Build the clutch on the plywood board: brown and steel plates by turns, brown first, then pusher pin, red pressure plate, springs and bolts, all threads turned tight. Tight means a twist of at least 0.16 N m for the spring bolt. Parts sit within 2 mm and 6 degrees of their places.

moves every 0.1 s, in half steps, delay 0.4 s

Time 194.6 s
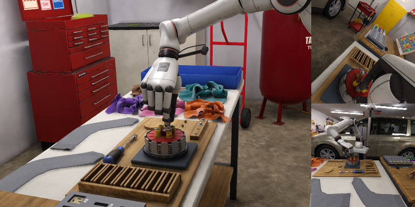C518 R506598512500600499467499406007t521547676i522587678m509562606r486557594l470555585e587505481

R505500507i499500500
R505502507
R504502506
R502500505i499501501
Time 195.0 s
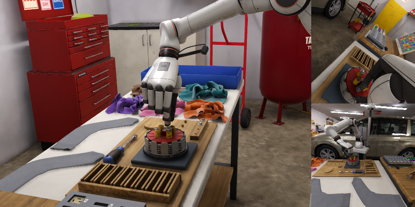C518 R506598513499600499467499406007t521547676i522587678m509562606r486557594l470555585e587505481

R503496504i500500501
Ri501500500
Ri500500499
hold
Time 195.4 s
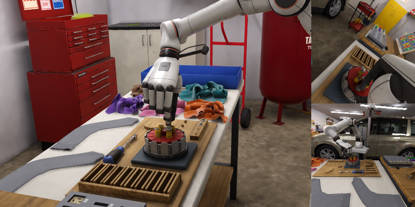C518 R507598515500600499467499406007t521547676i522587678m509562606r486557594l470555585e587506482

hold
R503496499t500502500i500499500
R503490499t501505499i501496499m500499498r500500499l500500499
R503484499500502500500t500501500i500500501m500499499r500499500l501500500
R501480498500508500500t500505499i500496499m500500499r500500499l500500499
R501480498502522501500t501513496i502488496m500500496r500501496l500501497
